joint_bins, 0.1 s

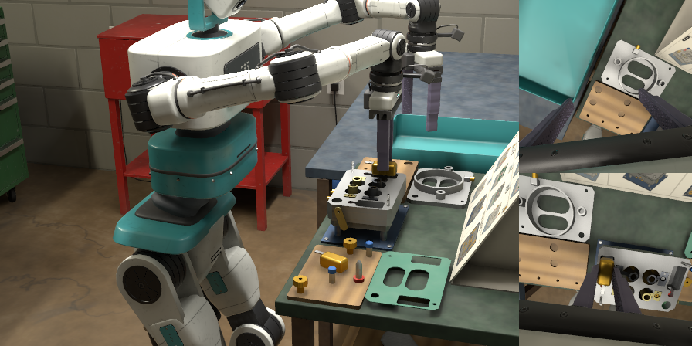R joints 105 5 -96 80 -75 88 -109, 455 33 116, 0 0 -100, 4 -100 0, 27. L joints 108 48 -96 94 103 -97 81, 483 261 148, 0 0 -100, 59 -81 0, 128. Torso joints 356. Base. Camera 826 -1628 794, -34 86 -38, 93 36 -4

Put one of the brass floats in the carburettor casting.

127 128 128 128 128 128 128 42 128 128 128 128 128 128 128 254 128 128 128 128
